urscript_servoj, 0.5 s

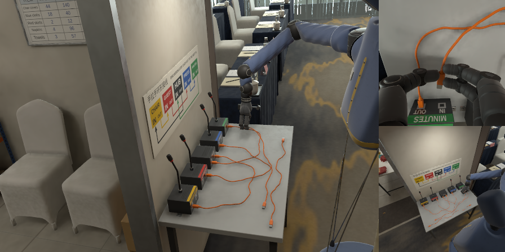R joints 88 66 -112 109 -65 -9 52, 641 -467 59, 4 2 -100, 19 98 3, 5, tips 0 -16 159, 15 11 160, -15 13 160. Torso joints 826. Base. Camera 531 1491 1085, 21 -87 -45, -98 -18 -10
servoj([1.5328, 1.1487, -1.9565, 1.9030, -1.1298, -0.1628, 0.9157])
rq_move(246)
set_thumb([0.000, -0.016, 0.159])
set_index([0.015, 0.011, 0.160])
set_middle([-0.015, 0.013, 0.160])
set_torso([0.826])
set_base([0.000, 0.000, 0.0000])

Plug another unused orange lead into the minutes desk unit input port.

servoj([1.5109, 1.0569, -1.9780, 1.7253, -1.0697, -0.0868, 0.6525])
rq_move(255)
set_thumb([0.000, 0.001, 0.148])
set_index([0.015, -0.002, 0.152])
set_middle([-0.015, -0.003, 0.151])
set_torso([0.828])
